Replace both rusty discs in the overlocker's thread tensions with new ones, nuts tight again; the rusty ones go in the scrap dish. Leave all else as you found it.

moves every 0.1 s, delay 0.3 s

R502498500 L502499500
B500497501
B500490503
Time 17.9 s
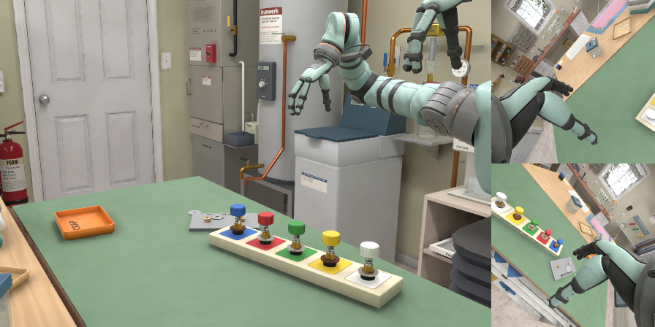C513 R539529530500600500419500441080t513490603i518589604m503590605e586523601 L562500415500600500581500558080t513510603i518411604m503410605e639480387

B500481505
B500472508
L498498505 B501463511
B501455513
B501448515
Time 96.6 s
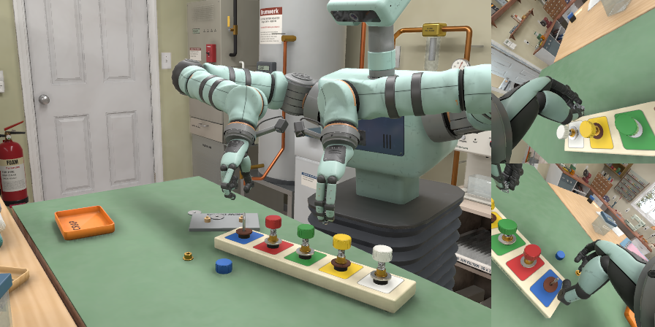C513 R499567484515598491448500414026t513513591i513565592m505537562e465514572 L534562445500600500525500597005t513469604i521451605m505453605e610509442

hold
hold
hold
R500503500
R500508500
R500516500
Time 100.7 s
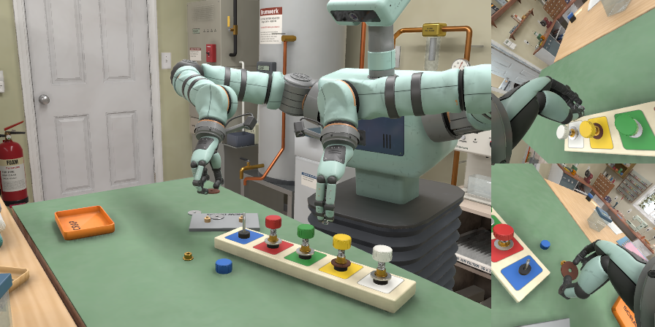C513 R480567492516598492452500412016t514519591i514558592m505538553e462515587 L534562445500600500525500597005t513470604i521451605m505453605e610509442

R449498520500497501500e500506514
R450499521500497501500e500506510
R450498521500497501500
R450498521500497501500
R450499521500496501500t498502498m500500499
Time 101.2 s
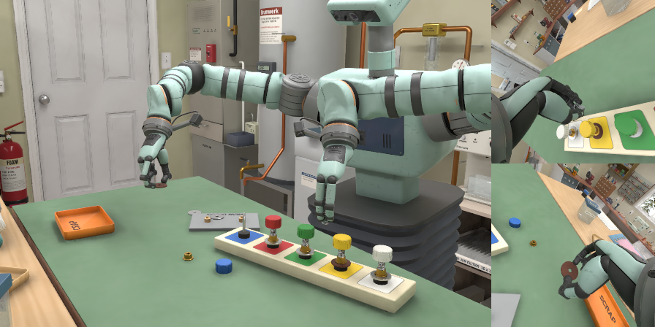C513 R452567503517598492457500410016t514519591i514558592m505538553e462516600 L534562445500600500525500597005t513470604i521451605m505453605e610509442

R450498520500496501500
R451500519501497501500
R456510518501498501500
R463522515500498501500
R478532510
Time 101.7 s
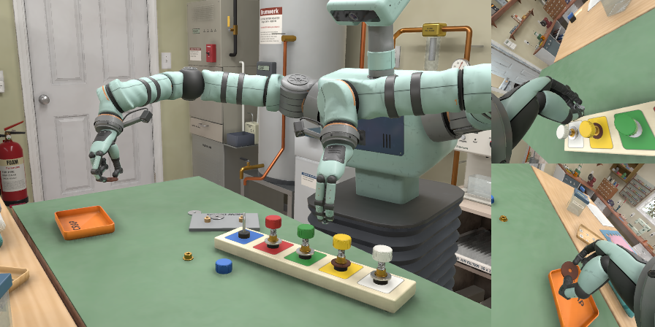C513 R423567514517598493463500407016t514519591i514558592m505538553e462521601 L534562445500600500525500597005t513470604i521451605m505453605e610509442

R493536504
R500527501
R502515500
R502507500
R502502500
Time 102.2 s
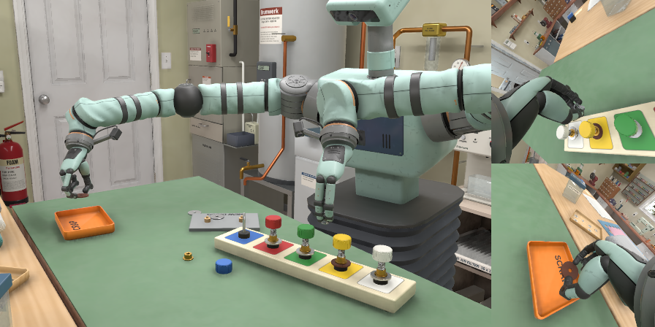C513 R406581521517598494466500406016t513519590i514558592m505538552e461532592 L534562445500600500525500597005t513470604i521451605m505453605e610509442

hold
R502498500500499500500
Li498505498m500501500
hold
hold
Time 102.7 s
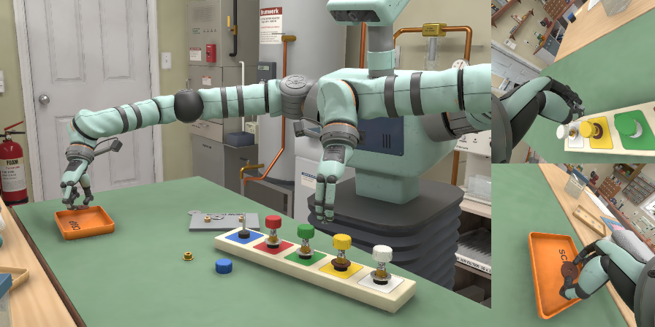C513 R406586521517598494466500406016t513519590i514558592m505538552e461535591 L534562445500600500525500597005t513470604i521451605m505453605e610509442

hold
hold
R503497500
hold
hold
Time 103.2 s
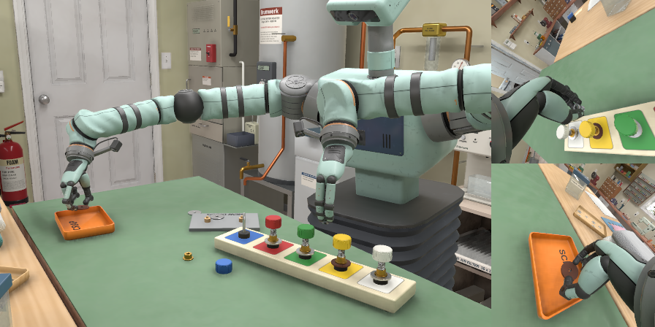C513 R406586520517598494467500406016t513519590i514558592m505538552e461535591 L534562445500600500525500597005t512470604i520451605m505452606e610509442

hold
R503504500t501502499
R504509499
R503512499
R502512500 Lt502495499m500503499
R502509500
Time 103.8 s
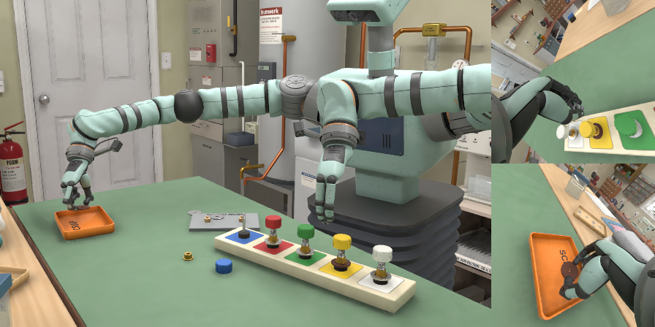C513 R406587520517598494467500406016t513519590i514558592m505538552e462535591 L534562445500600500525500597005t512470604i520451605m505452606e610509442

R503506500i501496499e501502494
R503503501t500501500i500499500
Rt500499500i500501500
Rt500498500i500501500
R501498500t500497500i500502500 Lt500493498i500504499m500501500
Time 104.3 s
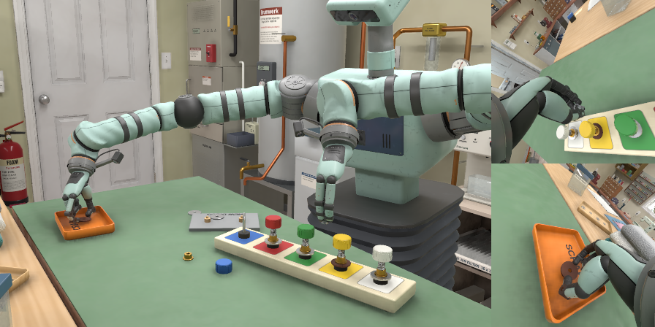C513 R407593520517598494467500406016t514519591i514557592m505538552e462538590 L534562445500600500525500597006t513471604i519452605m505453605e610509442

Rt499496500i499506500m500499503
Rm500499505
Rt500499500
R502494501m500500505
R502489501m500500505
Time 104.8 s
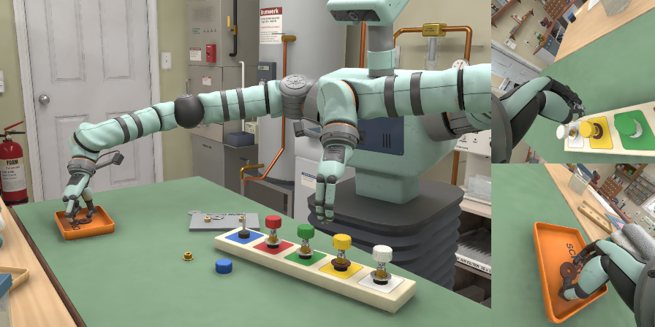C513 R407594520517598494467500406020t514516591i514560592m506538553e462538589 L534562445500600500525500597005t513470604i520451605m505453606e610509442

R505480501
R509471502500501500500m500500503
R519472506500502501500t500497500i500503500
R533480510500504501500t499497500
R544489513501505501500
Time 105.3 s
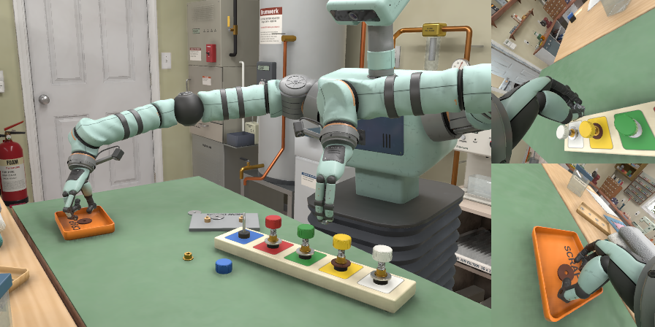C513 R407590520517598494466500406023t514515591i513564592m505537561e462536591 L534562445500600500525500597005t513470604i520451605m505453606e610509442

R550495515501505501500 Lt501494498m500502498
R552498516500505501500
R553499515501505501500
R553499515501505500500
R552498515501505500500
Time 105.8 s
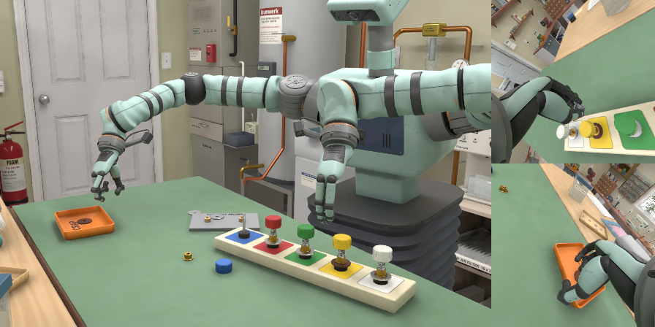C513 R422581525514599494460500408027t513512591i513567592m505537562e464523612 L534562446500600500525500597005t513470604i520451605m505453606e610509442

R552499515501506501500
R552499515501506501500
R547501513501505501500
R539506511501504500500
R527509508501502500500
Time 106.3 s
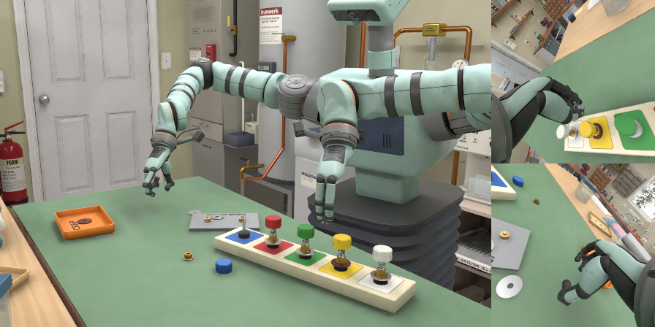C513 R450581533510599494451500413027t513512591i513567592m505537562e470514626 L534562445500600500525500597005t513470604i520451605m505453605e610509442

R514510504
R505508501
R502504501
R502500501500501500500
hold
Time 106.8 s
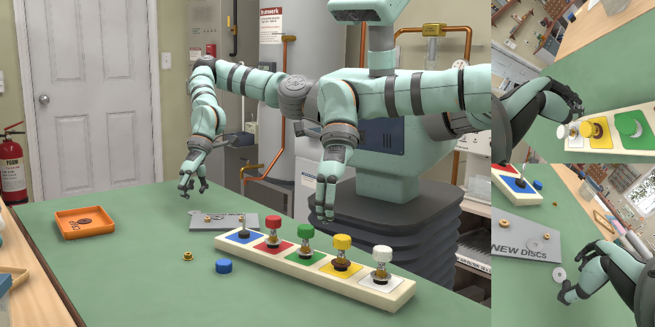C513 R470585539508600494445500417027t513512591i513567592m505537562e472513630 L534562445500600500525500597005t513470604i520451605m505453605e610509442

hold
R501499500
hold
hold
R501498500
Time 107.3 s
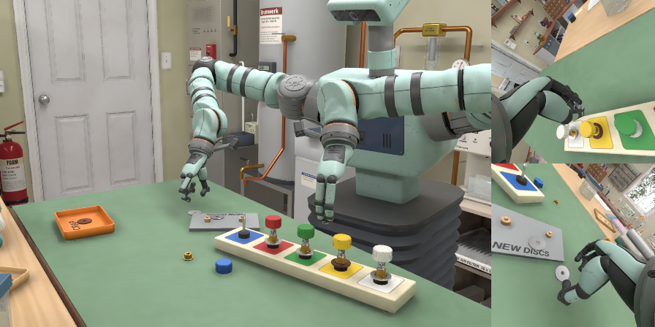C513 R470587539508600495444500417027t513512591i513567592m505537562e472514630 L534562445500600500525500597005t513470604i520451605m505453605e610509442

hold
hold
R501499500
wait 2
R501499500
R500502498
R499506497
R499511497e494504492
R500514498e494506491
R501511499e496508494
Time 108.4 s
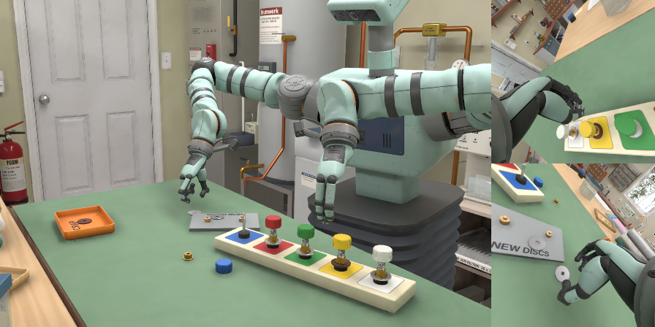C513 R470587539508600495444500417027t513512591i513567592m505537562e471515629 L534562445500600500525500597005t513470604i520451605m505453605e610509442

R501508500
R501505500
R501503500
hold
hold
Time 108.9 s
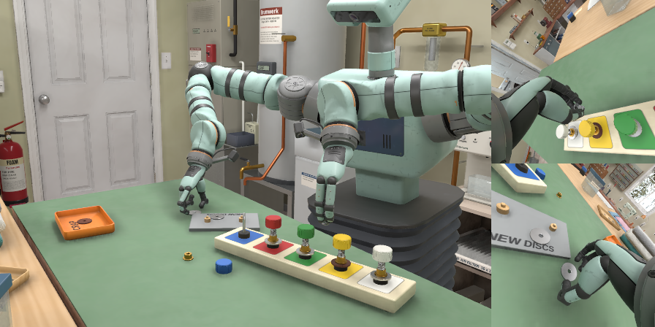C513 R469594538508600495444500417027t513512591i513567592m505537562e469518626 L534563446500600500525500597005t513470604i520451605m505453605e610509441

Rt501503500i500497500
Rt501505500i500495500
hold
Ri500495500
Ri501495500
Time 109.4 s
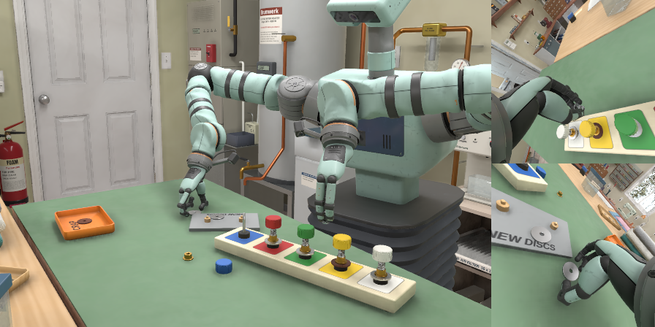C513 R469595538508600494444500417027t513512591i513567592m505537562e469519626 L534562445500600500525500597005t513470604i520451605m505453605e610509442

Ri501495500
Rt500496500i501495500
Ri500495500
Rt500502499i500499499 Lt502494498m500501500
Rt500505499i500499499m500500497
